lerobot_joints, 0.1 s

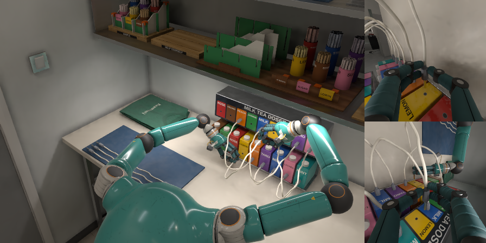R joints 126 90 -78 91 140 -68 -52, 562 -205 242, 21 72 -67, 8 67 74, 8, tips 0 -12 144, 12 12 146, -12 14 147. L joints 101 37 -52 66 114 -71 -63, 595 -77 54, -14 -76 -64, 21 61 -77, 8, tips 0 13 144, 12 -11 146, -12 -14 147. Torso joints 366. Base. Camera -579 -391 1060, 75 37 -55, 44 -90 0
{"right_j1.pos": 126.1, "right_j2.pos": 90.0, "right_j3.pos": -77.5, "right_j4.pos": 90.7, "right_j5.pos": 140.1, "right_j6.pos": -68.0, "right_j7.pos": -51.5, "right_grip.pos": 6, "right_thumb_x.pos": 0.0, "right_thumb_y.pos": -12.3, "right_thumb_z.pos": 144.4, "right_index_x.pos": 11.5, "right_index_y.pos": 11.9, "right_index_z.pos": 145.7, "right_middle_x.pos": -11.5, "right_middle_y.pos": 14.0, "right_middle_z.pos": 146.5, "left_j1.pos": 101.1, "left_j2.pos": 36.8, "left_j3.pos": -52.1, "left_j4.pos": 65.7, "left_j5.pos": 113.5, "left_j6.pos": -70.6, "left_j7.pos": -62.8, "left_grip.pos": 7, "left_thumb_x.pos": 0.0, "left_thumb_y.pos": 12.7, "left_thumb_z.pos": 144.4, "left_index_x.pos": 11.5, "left_index_y.pos": -11.3, "left_index_z.pos": 145.8, "left_middle_x.pos": -11.5, "left_middle_y.pos": -13.8, "left_middle_z.pos": 146.6, "t1.pos": 366.5, "forward.pos": 0.0, "left.pos": 0.0, "turn_left.pos": 0.0}

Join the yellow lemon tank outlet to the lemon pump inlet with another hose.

{"right_j1.pos": 126.1, "right_j2.pos": 90.0, "right_j3.pos": -77.5, "right_j4.pos": 90.8, "right_j5.pos": 140.1, "right_j6.pos": -67.9, "right_j7.pos": -51.5, "right_grip.pos": 0, "right_thumb_x.pos": 0.0, "right_thumb_y.pos": -2.0, "right_thumb_z.pos": 140.2, "right_index_x.pos": 11.5, "right_index_y.pos": 4.7, "right_index_z.pos": 142.6, "right_middle_x.pos": -11.5, "right_middle_y.pos": 3.9, "right_middle_z.pos": 142.5, "left_j1.pos": 101.4, "left_j2.pos": 36.1, "left_j3.pos": -52.0, "left_j4.pos": 64.1, "left_j5.pos": 113.2, "left_j6.pos": -70.4, "left_j7.pos": -63.7, "left_grip.pos": 0, "left_thumb_x.pos": 0.0, "left_thumb_y.pos": -9.3, "left_thumb_z.pos": 132.4, "left_index_x.pos": 11.5, "left_index_y.pos": 5.7, "left_index_z.pos": 137.8, "left_middle_x.pos": -11.5, "left_middle_y.pos": 5.2, "left_middle_z.pos": 137.6, "t1.pos": 366.5, "forward.pos": -0.1, "left.pos": 0.1, "turn_left.pos": 0.0}
